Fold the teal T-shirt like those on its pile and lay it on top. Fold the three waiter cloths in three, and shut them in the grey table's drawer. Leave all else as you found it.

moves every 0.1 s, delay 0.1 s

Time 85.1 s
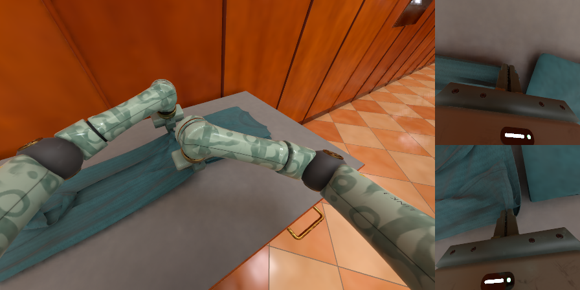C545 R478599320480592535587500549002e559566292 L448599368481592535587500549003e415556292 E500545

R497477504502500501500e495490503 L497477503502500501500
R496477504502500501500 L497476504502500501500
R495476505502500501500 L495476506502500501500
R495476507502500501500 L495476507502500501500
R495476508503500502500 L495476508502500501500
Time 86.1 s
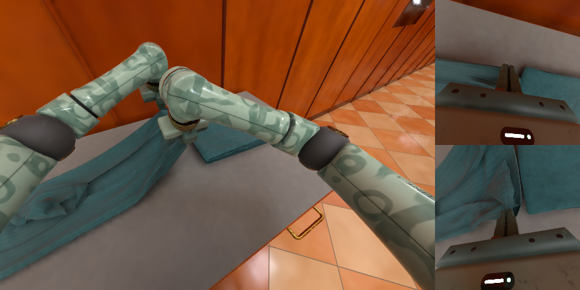C545 R473575327477588541587500549002e553552296 L443575376477588541587500549003e418544294 E500545

R497479506502500501500 L496479506502500501500
R498480506502500501500 L497480506502500501500
R498481506 L498481506502500501500
R498482505501500501500 L498482505502500501500
R498484505501501501500e496495500 L498484505502500501500
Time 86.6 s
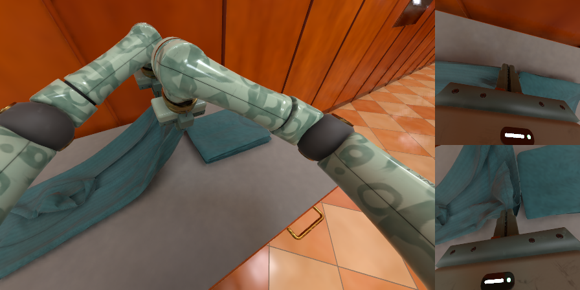C545 R471566331476587543587500549002e551546296 L442565379476587544587500549003e420539295 E500545

R499485504502500501500 L499486504
R499488504 L499487504501500501500
R500489503501500501500 L500488503
L500493501
R500497500 L500497500501500500500
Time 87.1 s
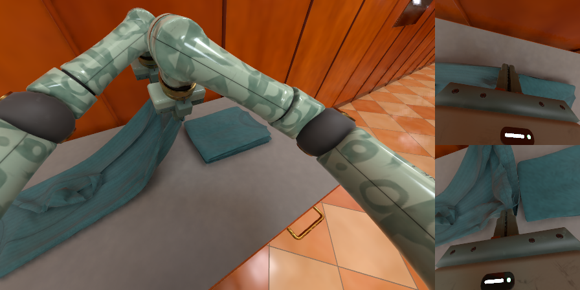C545 R471560333474586545587500549002e550543296 L441559381475586545587500549003e423535296 E500545

hold
hold
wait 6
B502497500
B504494500
B506490500
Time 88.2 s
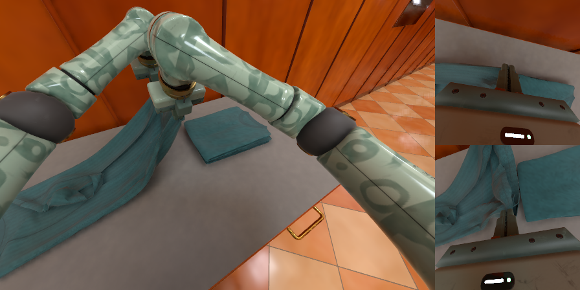C545 R471560333475586545587500549002e550543297 L441559381475586545587500549003e423536296 E500545

B508486500
B510483500
B511480500
B513477500
B515475500
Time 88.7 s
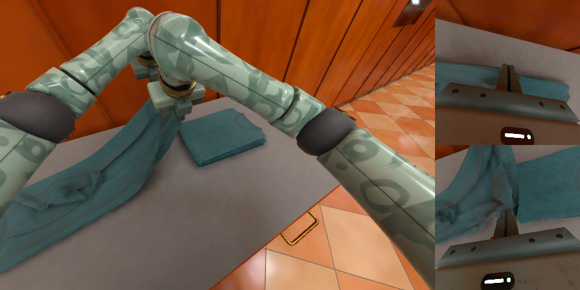C545 R471560333475586545587500549002e550543296 L441560381475586545587500549003e423536296 E500545

B516473500
B517471499
B518469500
B519468500
B519468500
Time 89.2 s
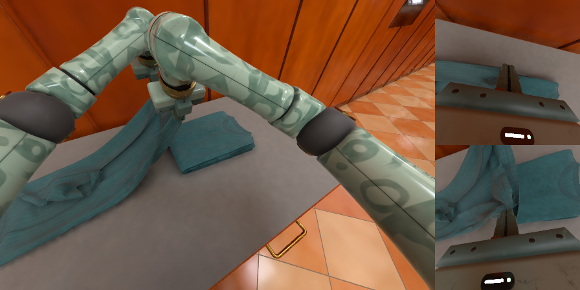C545 R471560333475586545587500549002e551543297 L441559381475586545587500549003e424536297 E500545

B519468499
B519468500
B518468500
B518469500
B517471499
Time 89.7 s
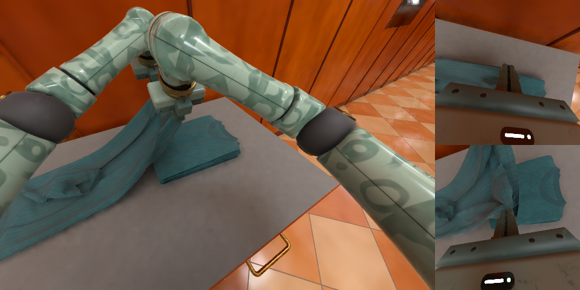C545 R471560333475586545587500549002e551543297 L441560381475586545587500549003e424536297 E500545

B516473500
B515475500
B514477500
B512480500
B509483500
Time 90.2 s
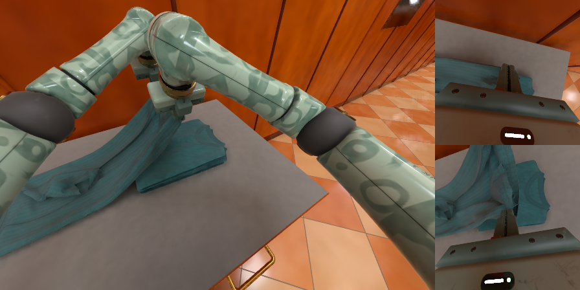C545 R471560333474586545587500549002e550543297 L441560381475586545587500549003e424536296 E500545

B507486500
B506490500
B504494500
hold
hold
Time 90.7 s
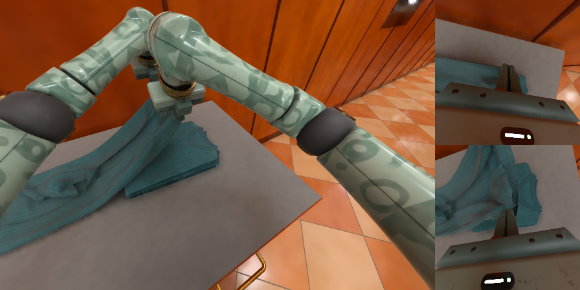C545 R471560333474586545587500549002e549543296 L441560381475586545587500549003e423536296 E500545

hold
hold
hold
hold
hold
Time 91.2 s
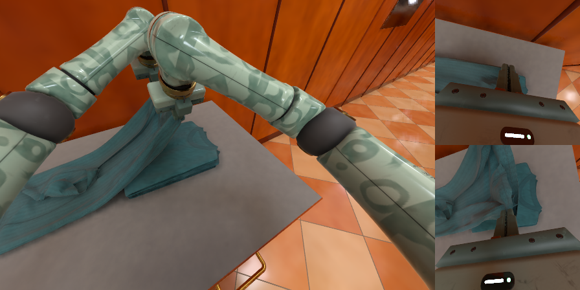C545 R471560333475586545587500549002e550543296 L441560381475586545587500549003e423536296 E500545

hold
R502502499 L502502500
R504505500 L504505501
R506508500 L506507501
R507509500 L507508502
R508510499 L507510502
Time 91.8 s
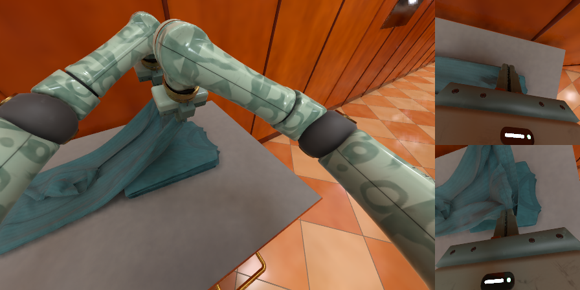C545 R473563333474586545587500549002e552546296 L443562382475586545587500549003e424537296 E500545

R508511499 L508512502
R509513500499500499500 L508513502499500500500
R509514500 L509513502
R509514500 L509514502
R509515500 L509515502
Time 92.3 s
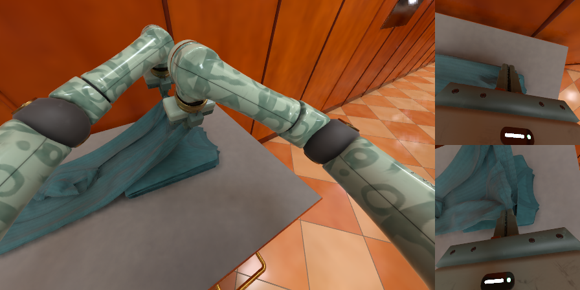C545 R477570333475586544587500549002e557551296 L448570383475586544587500549003e428540297 E500545

R509516499499500500500 L509516502500500499500
R509517499499501499500 L509516502499500499500
R509518499 L509517502
R509518499499500499500 L509518501
R509519499 L509519501499501499500
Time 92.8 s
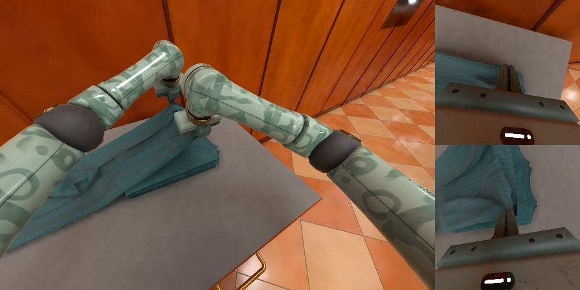C545 R482579333476587543587500549002e561557295 L452579385475587543587500549003e433543297 E500545

R508519499499500500500 L508518501
R508518499499500499500 L508518500499500499500
R507518498 L507518500
R506518498499500499500e504514495 L506518500499500500500
R505518499 L505517500499500499500
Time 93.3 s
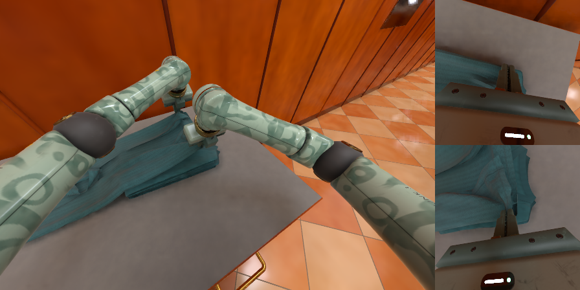C545 R486589333477588541587500549002e565564293 L456589385477588542587500549003e438547297 E500545

R505516499499500499500 L504517500499500499500
R504516498499500499500 L504516500499500499500
R503515498499500499500 L504515499
R503514499499500500500 L503513499499500500500
R503512499499500500500 L502512499
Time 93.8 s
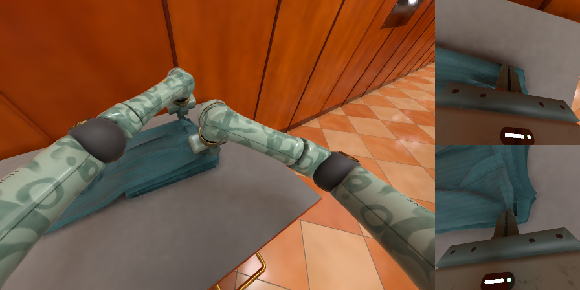C545 R488598332478589540587500549002e567569291 L458598385478589540587500549003e442550297 E500545

R502511499 L502511500499500499500
R502510499499500499500 L501510500499500499500
R501508499 L501508499
R501505499 L502505499
hold
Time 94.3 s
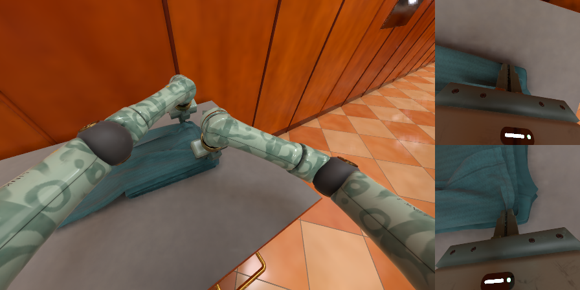C545 R488603332478590538587500549002e567571290 L458602385478590539587500549003e444551297 E500545

hold
hold
R502500501500500500510 L503501500499500499510
R505500502500500500519 L505501502499500500519
R506500502 L505500503500500500500
R505499502500500500509 L505499502500500500508
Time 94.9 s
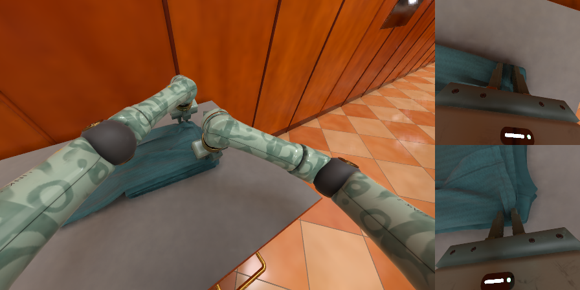C545 R490603333478590538587500549021e568571289 L460602386478590538587500549022e449549296 E500545

R503499502 L504499501
R503499502500500500506 L503498501500500500506
R503499501 L502498501
R502499501500500500504 L501498500501500500504
R502499500 L502498500
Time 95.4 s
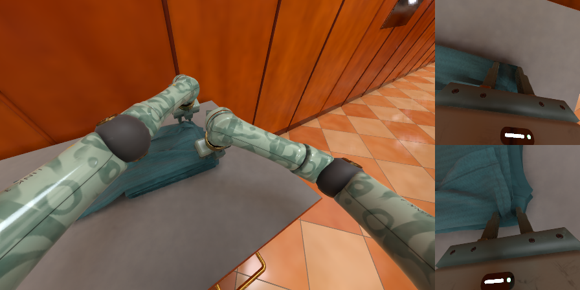C545 R491603334478590538587500549040e570571289 L461602387479590538587500549040e456546296 E500545

R501499500500501500503 L501497500500500500503
R500496499 L500495500
R500491499 L501491499
R500486499 L501487499e489498502
R499484499 L500485498
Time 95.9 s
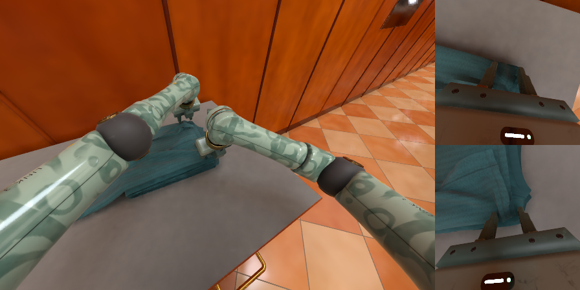C545 R492600334479590538587500549043e569570290 L462599387479590538587500549043e455545296 E500545

R497483498 L498485496
R495483497499499499500 L497484494499500499500
R492482496498499499500 L496483490498500499500
R489482495497500499500 L494483487498500498500
R486481494497500498500 L491482484497500498500
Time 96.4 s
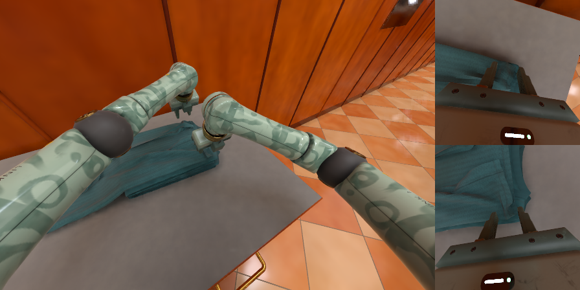C545 R489592333479591536587500549043e566563293 L461591384479591537587500549043e441546297 E500545

R483480493496500498497 L489481482496500498497
R481479492496500497500 L488479479495500498500
R481480492496500497500 L488480479495500497500
R487487494 L492487486
R495495497499500500500
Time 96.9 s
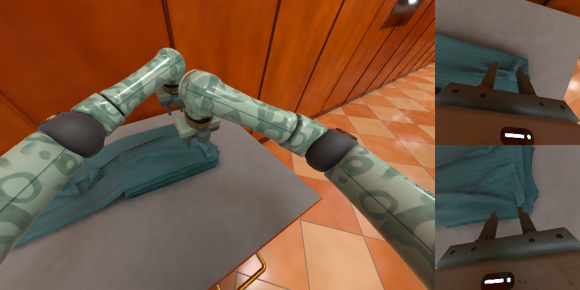C545 R480582330484594530587499549043e556553296 L455582375483594531587500549040e428546297 E500545

hold
hold
hold
hold
L500499499
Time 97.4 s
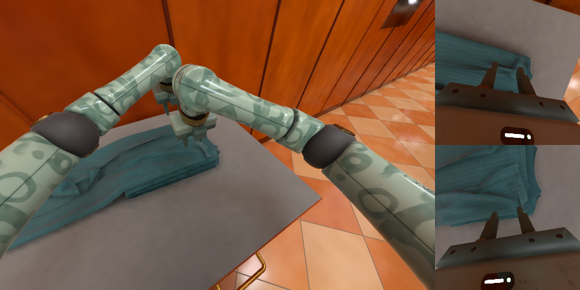C545 R480582329483594530587500549040e556553296 L455581374483594530587500549040e428546297 E500545

hold
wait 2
B499503500
B496507500
B493512500
B490517500
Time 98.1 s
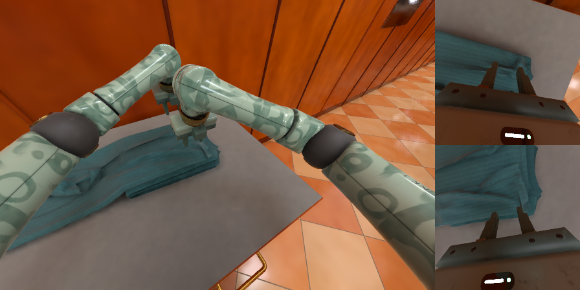C545 R480582329483594530587500549040e555553295 L455582374483594530587500549040e427546296 E500545

B487523500
B484528500
B482532500
B480536500
B478539500
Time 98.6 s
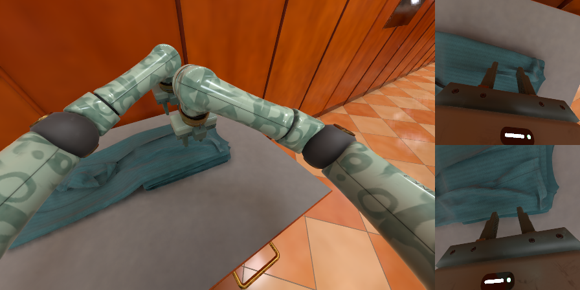C545 R480582329483594530587500549040e554553295 L455581374483594530587500549040e426546295 E500545

B476543499
B474546499
B473549500
B471551500
B470553500
